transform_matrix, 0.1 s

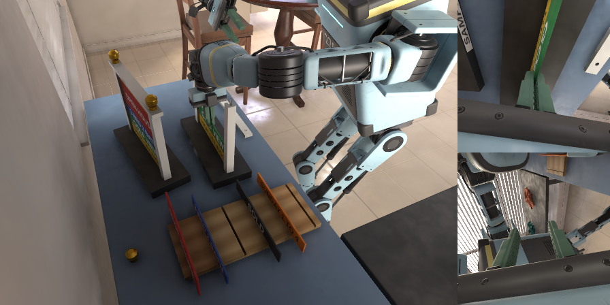R 419 -41 345, -42 82 -40, 26 -31 -91, 44. L 524 82 105, -3 14 -99, -96 -29 -1, 4. Base. Camera 564 902 761, -9 -71 -70, -99 12 0
right matrix: 0.871 0.260 -0.417 0.419 0.485 -0.313 0.817 -0.041 0.082 -0.913 -0.399 0.345; gripper: 0.044
left matrix: 0.283 -0.958 -0.035 0.524 -0.948 -0.285 0.141 0.082 -0.145 -0.007 -0.989 0.105; gripper: 0.004
base: 0.000 0.000 0.000

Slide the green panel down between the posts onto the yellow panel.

right matrix: 0.871 0.262 -0.417 0.420 0.485 -0.312 0.817 -0.041 0.083 -0.913 -0.399 0.345
left matrix: 0.283 -0.958 -0.035 0.524 -0.948 -0.285 0.141 0.082 -0.145 -0.007 -0.989 0.102; gripper: 0.033
